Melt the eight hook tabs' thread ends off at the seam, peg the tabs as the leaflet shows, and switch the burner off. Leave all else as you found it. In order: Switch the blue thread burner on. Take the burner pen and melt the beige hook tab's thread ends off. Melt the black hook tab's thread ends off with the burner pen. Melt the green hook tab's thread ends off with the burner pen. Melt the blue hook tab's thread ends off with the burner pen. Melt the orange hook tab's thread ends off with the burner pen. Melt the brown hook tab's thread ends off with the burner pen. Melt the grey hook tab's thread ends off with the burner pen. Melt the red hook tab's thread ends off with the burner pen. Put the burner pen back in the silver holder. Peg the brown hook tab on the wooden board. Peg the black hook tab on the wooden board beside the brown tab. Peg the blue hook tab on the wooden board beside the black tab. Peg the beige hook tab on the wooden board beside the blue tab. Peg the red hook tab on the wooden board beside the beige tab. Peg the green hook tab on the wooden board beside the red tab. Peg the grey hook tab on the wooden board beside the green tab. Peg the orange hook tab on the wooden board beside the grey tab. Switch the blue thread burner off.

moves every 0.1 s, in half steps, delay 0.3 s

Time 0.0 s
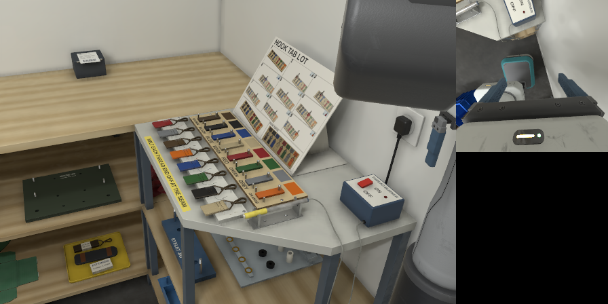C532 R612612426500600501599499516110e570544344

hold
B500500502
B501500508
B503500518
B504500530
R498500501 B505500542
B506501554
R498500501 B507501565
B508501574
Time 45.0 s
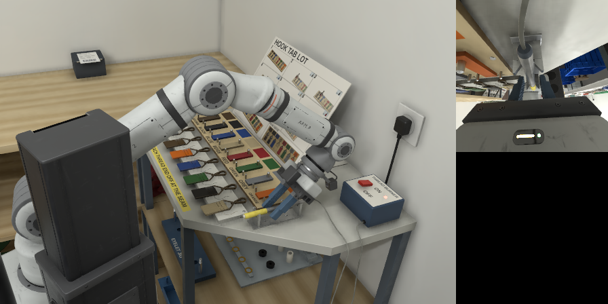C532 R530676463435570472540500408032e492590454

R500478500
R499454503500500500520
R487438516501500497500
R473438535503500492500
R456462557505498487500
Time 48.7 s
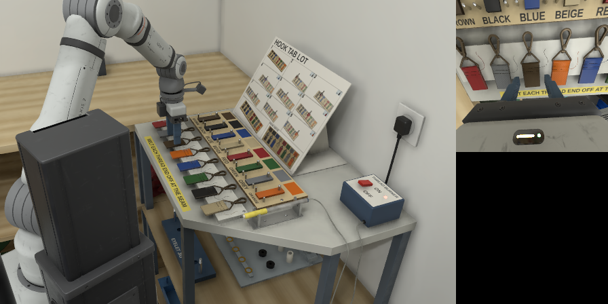C532 R464677547500600500542500409052e435563480

hold
R500498500500500500477
hold
hold
hold
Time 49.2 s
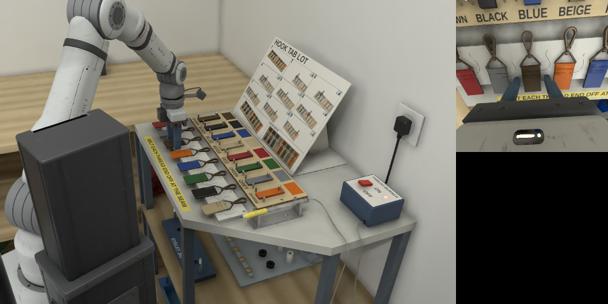C532 R464679547500600500542500409049e435563481

hold
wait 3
R500476500
R504452505
R516446528
R529458555
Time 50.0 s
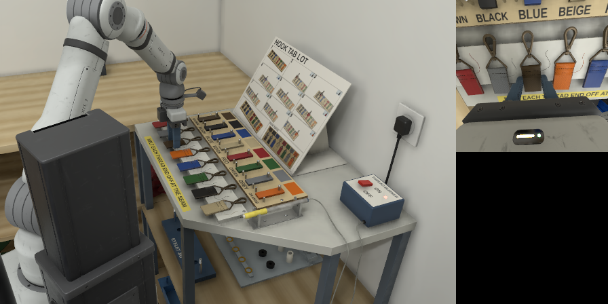C532 R464679547500600500542500409038e435563480

R541478578500502500500
R548492590
R553502597
R554504599500502500500
R552502595
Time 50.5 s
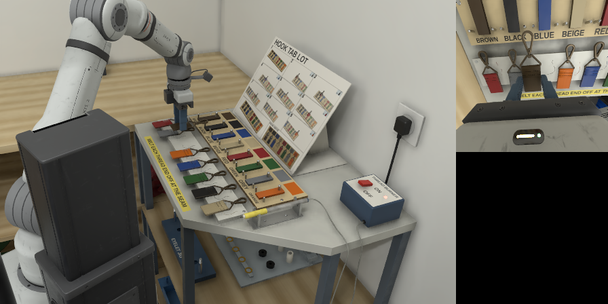C532 R473668563500600500541500409038e439569487

R548506590
R536516567
R521524539
R509516516
hold
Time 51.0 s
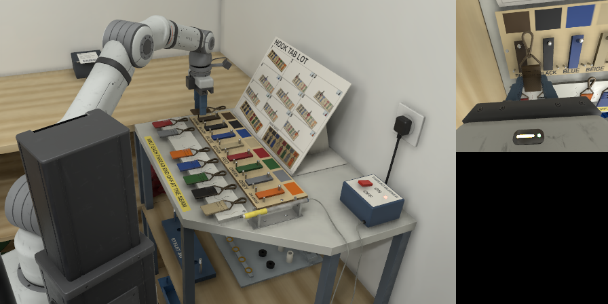C532 R485669586500600499540499408038e448593505

hold
R500498500
hold
hold
hold
R500512500
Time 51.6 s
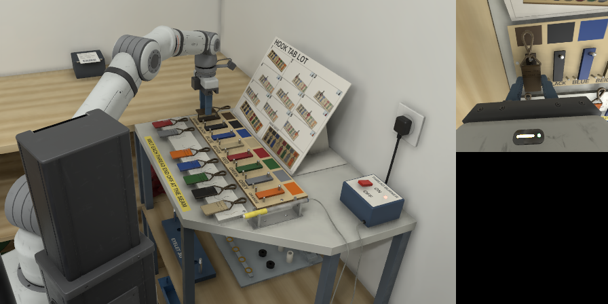C532 R487671589500600500540500408038e449597507

R502522499
R501526497
R501522497
R502514499502502499500
hold
hold
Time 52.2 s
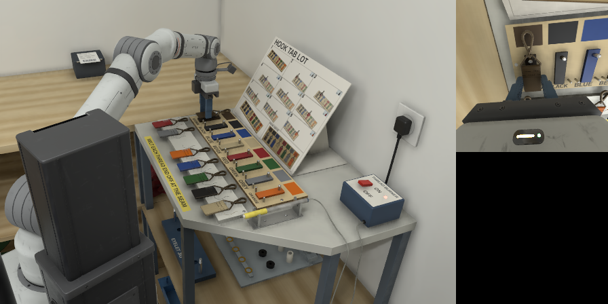C532 R487676589500600500540500408038e449598507

hold
R500500500500500500514
hold
hold
hold
hold
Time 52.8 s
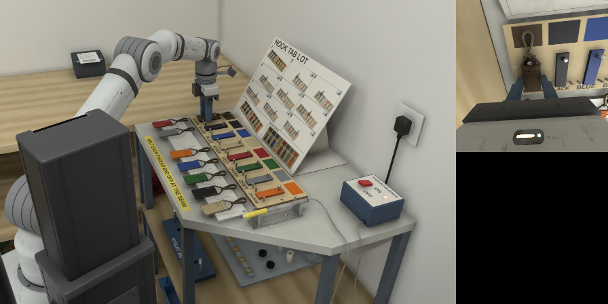C532 R487677589500600500539500408040e449598507

hold
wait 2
R500476500
R500454494
R501450465
R502460432
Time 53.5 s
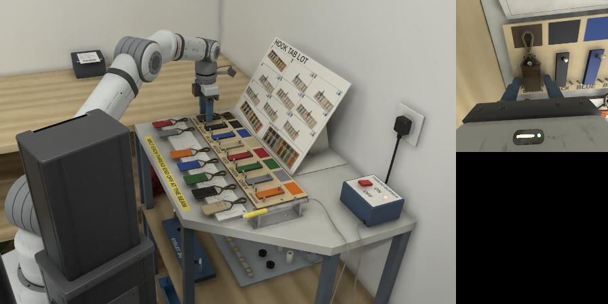C532 R487677589500600500539500408052e449597507

R504474410
R502490400
R502500395498502501500
R501500393
R501500393
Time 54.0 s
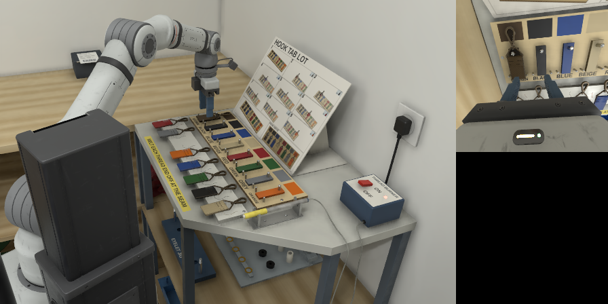C532 R488667573500600501539500408052e447578493

R502500395
R502500395498502501500
R502500395
R502500395
R502500395500502500500
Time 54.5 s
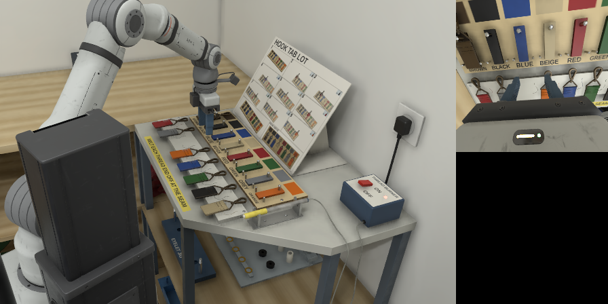C532 R488667544500600500538500408052e444563475

R502500395
R501500393
R503500393
R502500395
R503504397498502501500
